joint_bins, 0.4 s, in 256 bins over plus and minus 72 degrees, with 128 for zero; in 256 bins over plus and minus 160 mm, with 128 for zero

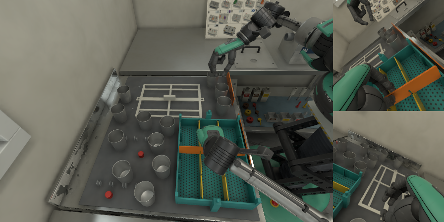R joints 106 63 -73 130 69 -77 75, 491 -122 199, 10 26 -96, 100 -4 9, 13, tips 15 33 124, 24 61 125, 6 61 125, -10 40 66, -21 39 59. L joints 95 55 -78 90 122 -73 -58, 531 159 100, -2 -10 -99, -1 99 -10, 0, tips 15 -39 124, 24 -52 125, 6 -53 125, -10 -43 56, -22 -41 51. Torso joints 176. Base. Camera 627 462 624, 11 -66 -74, -99 -8 -7

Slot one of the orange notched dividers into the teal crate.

128 128 128 128 128 128 128 36 128 128 128 128 128 128 128 128 128 128 128 128 128 128 128 127 129 128 129 127 129 127 0 128 128 128 128 128 128 128 128 128 128 128 128 128 128 128 128 128 128 128
